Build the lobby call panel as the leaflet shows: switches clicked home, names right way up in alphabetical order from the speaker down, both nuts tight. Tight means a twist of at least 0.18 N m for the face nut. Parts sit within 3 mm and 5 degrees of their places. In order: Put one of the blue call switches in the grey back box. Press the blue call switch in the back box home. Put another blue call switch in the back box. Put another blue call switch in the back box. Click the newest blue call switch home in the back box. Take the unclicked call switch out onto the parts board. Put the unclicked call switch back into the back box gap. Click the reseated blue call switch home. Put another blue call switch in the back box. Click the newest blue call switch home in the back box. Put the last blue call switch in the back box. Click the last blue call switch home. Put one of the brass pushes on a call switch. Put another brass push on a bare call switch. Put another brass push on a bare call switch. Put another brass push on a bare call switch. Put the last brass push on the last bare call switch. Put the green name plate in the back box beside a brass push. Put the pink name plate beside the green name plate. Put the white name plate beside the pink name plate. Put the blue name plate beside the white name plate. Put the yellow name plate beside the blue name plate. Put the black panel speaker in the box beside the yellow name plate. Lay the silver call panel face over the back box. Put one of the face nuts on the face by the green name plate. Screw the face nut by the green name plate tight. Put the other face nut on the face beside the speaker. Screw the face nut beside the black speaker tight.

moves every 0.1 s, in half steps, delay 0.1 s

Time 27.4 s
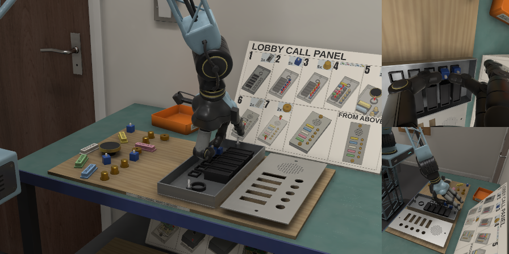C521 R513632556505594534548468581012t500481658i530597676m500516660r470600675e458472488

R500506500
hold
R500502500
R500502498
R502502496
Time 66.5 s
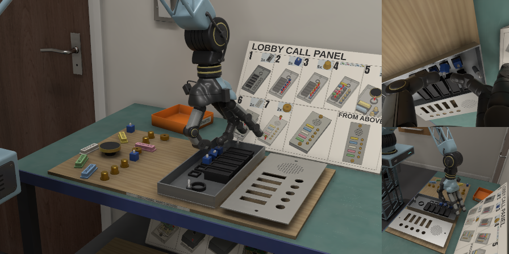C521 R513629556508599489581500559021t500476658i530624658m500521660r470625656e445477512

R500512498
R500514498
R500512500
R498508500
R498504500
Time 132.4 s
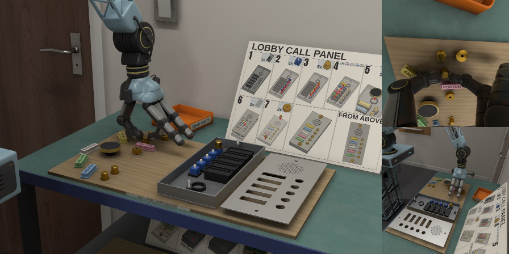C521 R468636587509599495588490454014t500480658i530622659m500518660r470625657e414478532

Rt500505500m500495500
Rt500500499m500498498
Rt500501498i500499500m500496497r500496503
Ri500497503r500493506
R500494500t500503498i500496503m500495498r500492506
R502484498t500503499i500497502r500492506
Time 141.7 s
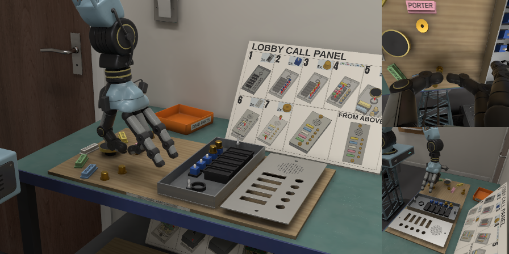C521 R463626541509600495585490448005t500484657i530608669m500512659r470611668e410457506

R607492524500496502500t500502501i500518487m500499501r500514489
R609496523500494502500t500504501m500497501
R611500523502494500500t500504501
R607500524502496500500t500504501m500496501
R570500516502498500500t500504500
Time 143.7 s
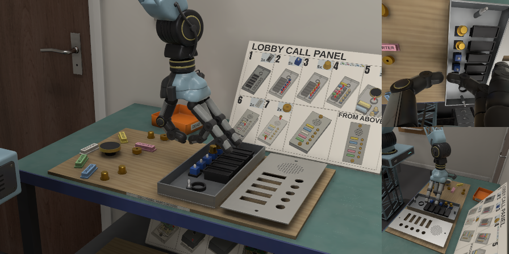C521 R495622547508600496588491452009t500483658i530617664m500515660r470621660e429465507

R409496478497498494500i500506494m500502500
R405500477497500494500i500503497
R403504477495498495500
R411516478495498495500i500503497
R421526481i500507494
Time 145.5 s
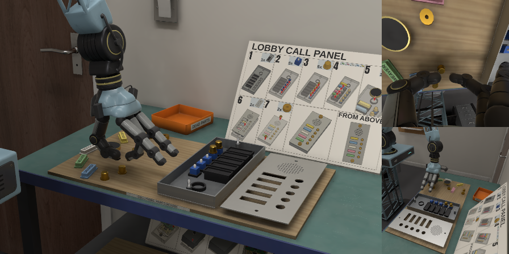C521 R458630539515599492587483454016t500479657i530622659m500518660r470624657e405459511

R494514499
R494520499
R496522500
R498520500
R500514500
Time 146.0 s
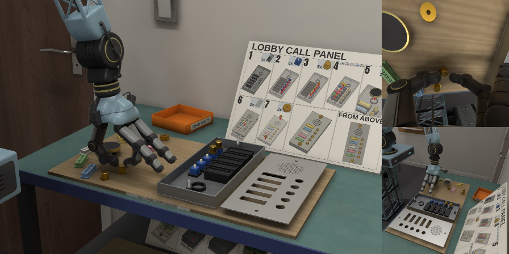C521 R457635539515599492587483454016t500479657i530622659m500518660r470624657e406461515

R500508500
hold
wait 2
Rt500503500i500502498m500496500
Rt500505500m500495500
Rm500495500
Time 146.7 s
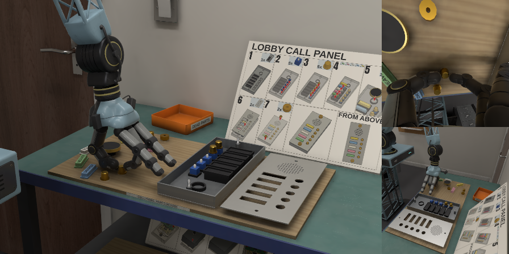C521 R457636539515599492587483454015t500479657i530622659m500518660r470624657e407463516

Rt500499500i500503497m500499499
Rt500500499i500502498m500497498r500497503
Rt500501498i500498501m500496497r500495505
R500498500t500502499i500496503r500493506
R500492500i500496503r500492506
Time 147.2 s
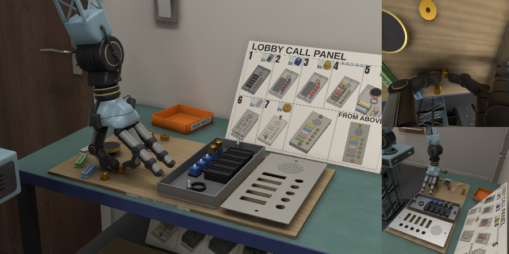C521 R457636539515599492587483454011t500481657i530618663m500515659r470622660e407463516

R506480501i500499501m500497499r500493506
R519464504i500501499r500492506
R537456508t500502499r500492505
R558456513500500502500i500501499r500497502
R577464517500500504500t500503499i500498501r500498501
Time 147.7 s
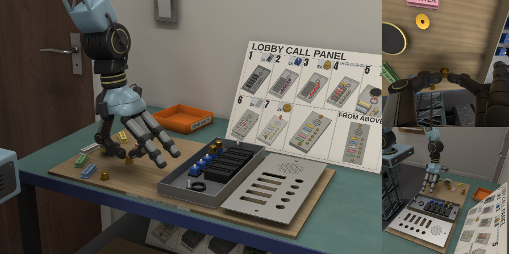C521 R462628540515599493587483455010t500481657i530614666m500514659r470609669e406459511

R593476519502500504500i500496503m500498500r500497502e563506485
R601490522502500504500i500496503r500497502
R605498522503500506500i500496502m500497499r500497502
R604500524i500499500
R601500522502500504500i500501499r500501499
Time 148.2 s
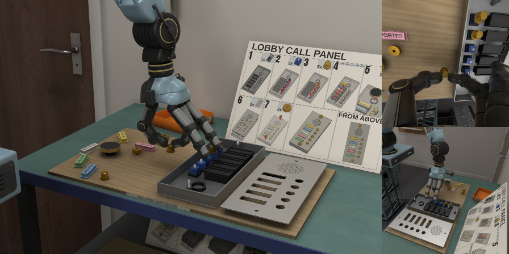C521 R489624546510599494588488454009t500482657i530609669m500515660r470607670e422462508

R591502520502500504500i500501499r500502498
R574506515r500503498
R550506512504500502500
R523506507
R510504501
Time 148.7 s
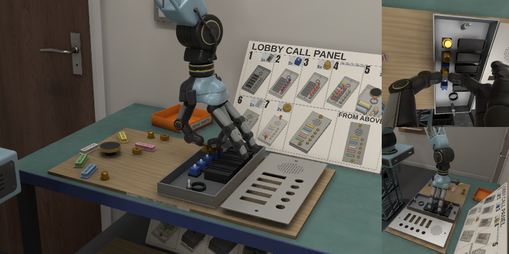C521 R508625550507600496588492454009t500482657i530609669m500515660r470609669e437470510

R502504502500500498500
hold
hold
hold
hold
hold
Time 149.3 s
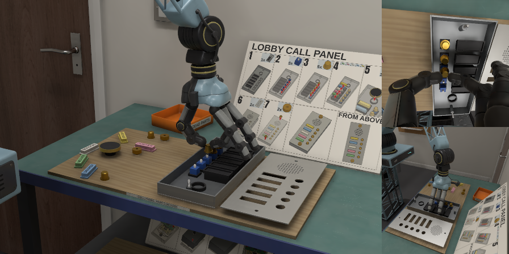C521 R509626550508600496588491454009t500482657i530609668m500515660r470609669e438471510

hold
R496502496500500498500
R493504493500500496500
R495504493
R499506494
R502506496
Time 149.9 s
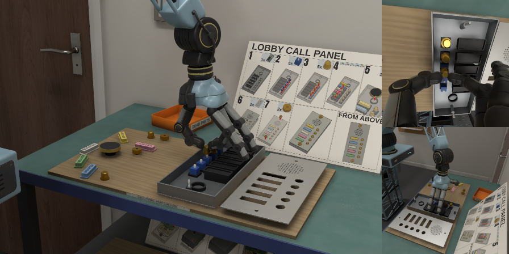C521 R508627549509599496588490454009t500482657i530609668m500515660r470609669e437470511

R500504498
R498502498
R500504498
hold
R500504500
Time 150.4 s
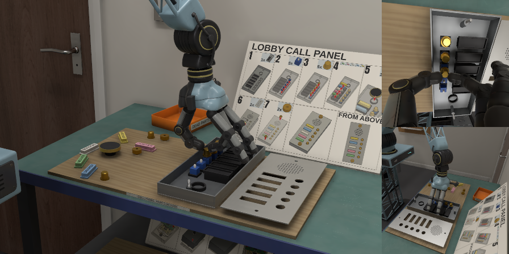C521 R508628548510599496588490454009t500482657i530609668m500515660r470609669e437471511

hold
R500504500
hold
hold
hold
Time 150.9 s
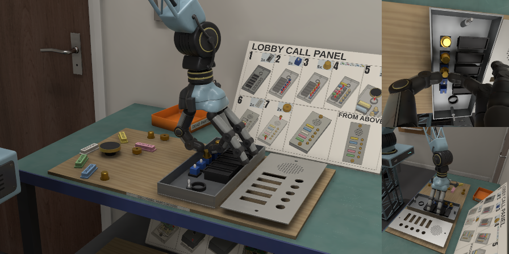C521 R508629548509599496588490454009t500482657i530609668m500515660r470609669e438471512

R500502500t500501500i500501500m500498500
Rt500500499i500499500m500499500
Rt500499500i500499500m500501500
Ri500499500
R498496500t500498500m500502500
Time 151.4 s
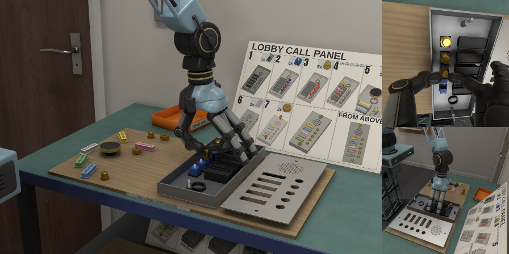C521 R508629548509599496588490454010t500482657i530608669m500515660r470609669e438472512

R496488498498502500500t500498500i500501500m500502500
R481482494498506500500i500506497m500503500r500505497
R460482489500510500500i500510494r500510493
R433486478500516500500i500511492r500511491
R410490470500522500500i500509493r500509492
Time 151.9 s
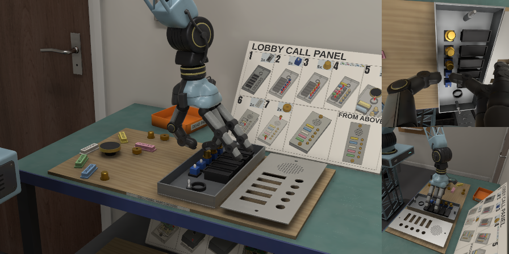C521 R502626546509599495585489449015t500480657i530616664m500518660r470616664e434469511

R395494466500526500500i500505495r500506494
R387498465500528500500i500505496r500504496
R387500463498528502500i500505496r500503498
R387502463498528502500i500503497r500501499
R391504464500528502500t500500501i500503497r500501500
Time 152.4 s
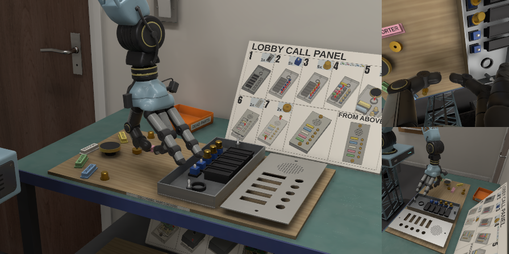C521 R472625538508599493570490429015t500480657i530623659m500519660r470625657e416460508

R397510466498526500500
R416516472498522500500
R437522481498516502500
R466518488
R487514495500502502500
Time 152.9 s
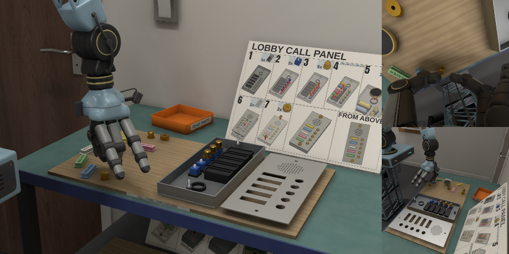C521 R450629531506599491554489416016t500479658i530624657m500519660r470625657e403456507

R496508498
R498504498
R498500500500500500500
R500500500e504500496
Re505500495
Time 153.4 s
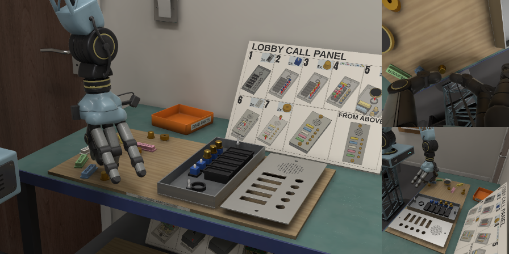C521 R448630530506599491554490416016t500480658i530624657m500519660r470625657e403457508

hold
hold
R498504500500504500500
R496508500500508500500
R494514503500510500500
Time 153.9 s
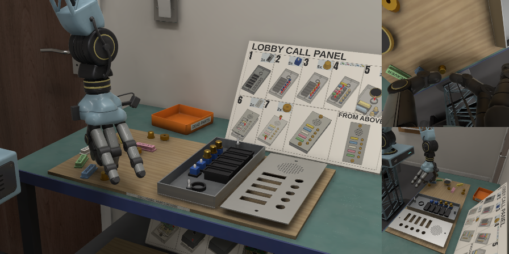C521 R448631530505599491552490415016t500480658i530624657m500519660r470625657e403457508

R494518503500510500500
R496520502500508500500
R498518500500504500500
R498514500
R498508500
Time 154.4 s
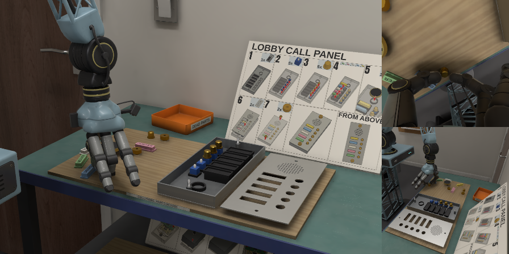C521 R447636531505599491546489412016t500480658i530624657m500519660r470625657e405460513

hold
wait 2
Rt500504500m500496500
Rt500505500m500495500
Rm500495500
Rt500500499m500499499
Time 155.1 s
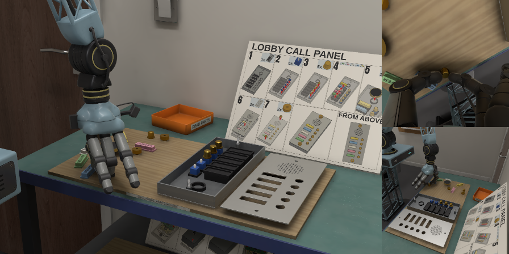C521 R447636531505599491546490412012t500481658i530624657m500517661r470625657e405460513

Rt500501498i500496503m500496497r500497502
Ri500493506r500494505
R502498500t500503499i500492506m500495498r500493506
R502490500t500502499i500492506m500496499r500492506
R508478501500498500500i500492506r500492506
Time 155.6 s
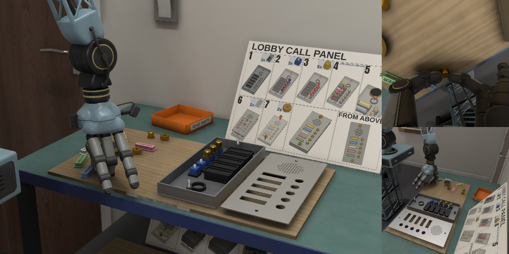C521 R447636531505599491546490412009t500482658i530617663m500515660r470619662e405460513

R521462504500494500500t500502499i500493505r500493505
R541454509500488500500i500493505m500497499r500493505
R566454516500480502500i500496502r500495503
R587466520500474502500i500499501m500498499r500498501
R601480522502470500500i500501499
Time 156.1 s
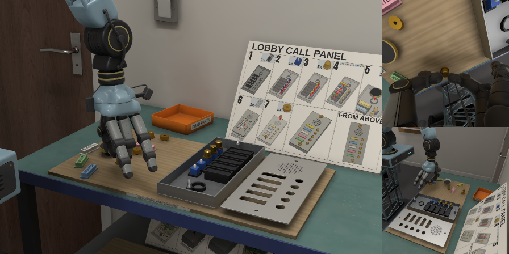C521 R459625533505600492556490418009t500482658i530608669m500515660r470608669e406456506

R609490523502466500500i500502499
R613496523500466502500
R614500525502466502500t500503499m500497499
R610502525502466500500i500498501m500496498r500499501
R599502521502470500500i500497502r500498502e568526496
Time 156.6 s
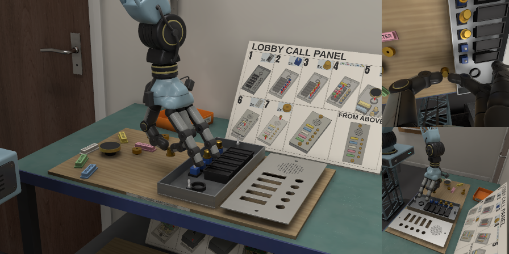C521 R489624539506600495580492440009t500482658i530610668m500515660r470609669e423461506

R580506517502476500500i500496502r500497502e560524495
R555508510502484500500
R529506507502492498500i500498501r500499500
R509506505r500499500
R502502502
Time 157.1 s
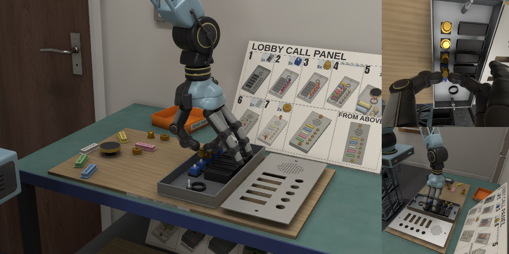C521 R505625542506600496589493454009t500482658i530606670m500515660r470606670e437467506

Rt500502499i500502499m500497499r500501499
Ri500503498r500503498
Ri500503498r500504498
Ri500503498
hold
hold
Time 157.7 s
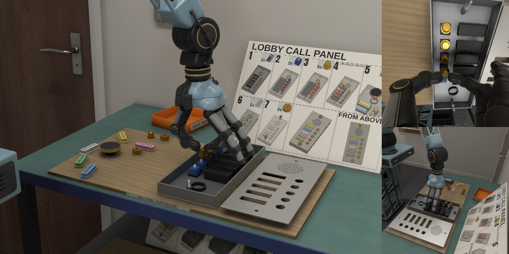C521 R505626542507600497588492454009t500482658i530609668m500515661r470610668e437467506

R496504496
R493508495
R495508495
R498506496
R500504498
R500504498
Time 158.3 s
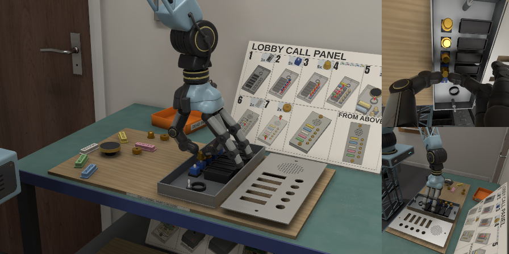C521 R504627541507600496588492454009t500482658i530610668m500515661r470610668e437468506

R500504498
R498504498
hold
R500502498
R500504500
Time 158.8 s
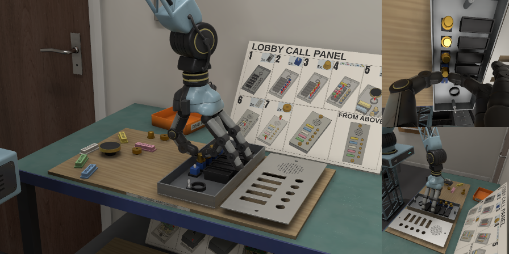C521 R504628541507600497588492454009t500482658i530610668m500515661r470610668e437468506

R500506502
hold
hold
hold
Rt500501499m500498499
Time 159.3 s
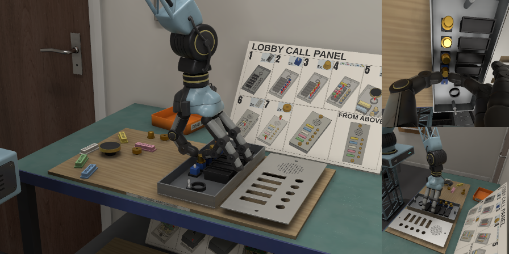C521 R504629541507600497588492454009t500482658i530610668m500515661r470610668e438468507

R500502500t500499500m500499500
Rm500501500
hold
R498496500t500498500m500502500
R498490502t500498500m500502500
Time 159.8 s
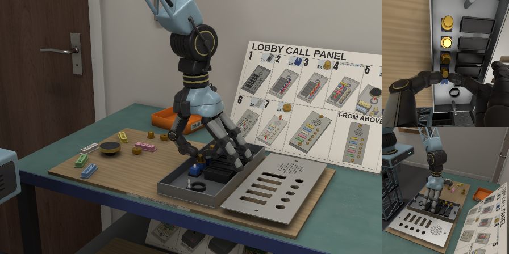C521 R504629541507600497588492454010t500482658i530610668m500515660r470610668e438469507

R491484511t500497500i500503498m500503500r500503498
R483480526t500498500i500509494r500508494
R470484550500500498500t500499500i500511493r500511492
R456490570498500496500i500510492r500511492
R447496583i500507494r500508494
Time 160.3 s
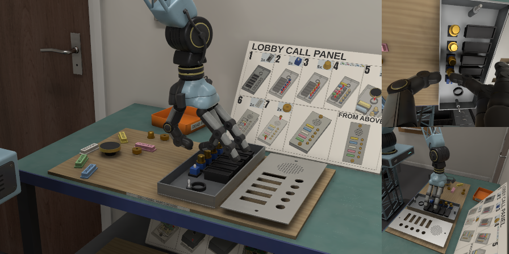C521 R500625547507600497588492454016t500479658i530617663m500519661r470616664e433467508

R444498589498500496500
R444500589r500502498
R442500589500498498500i500502499
R444500591500500496500
R444500589
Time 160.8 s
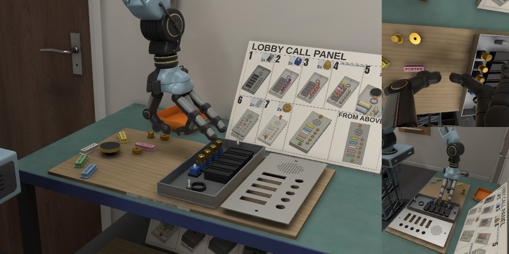C521 R487625568510599495588489454016t500479658i530624658m500519661r470624658e421471521

R444504587500500498500
R447508581500498498500e470526538
R457516565500498498500e478526535
R469518548500500498500e483524530
R485518526
